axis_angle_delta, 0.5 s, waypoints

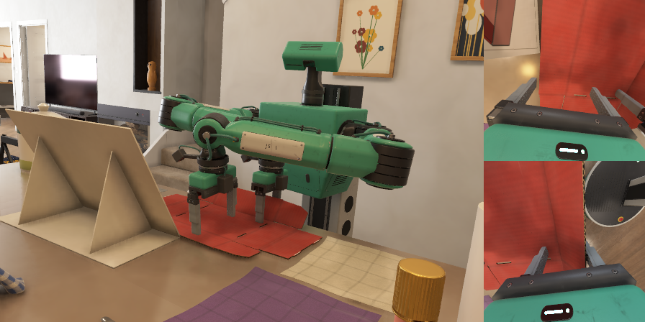R 430 153 934, 2 1 -100, -98 -18 -3, 69. L 629 163 966, -10 -2 -99, -99 -12 10, 110. Base. Camera 1220 814 1286, -70 -68 -20, -70 71 6

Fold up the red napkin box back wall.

right position: 0.1 -0.1 -1.1; rotation: -0.25 0.97 -0.01 1.8; gripper: 7.0
left position: 0.4 0.1 -3.0; rotation: 0.18 -0.98 0.00 2.4
base: 0.0 0.0 0.0
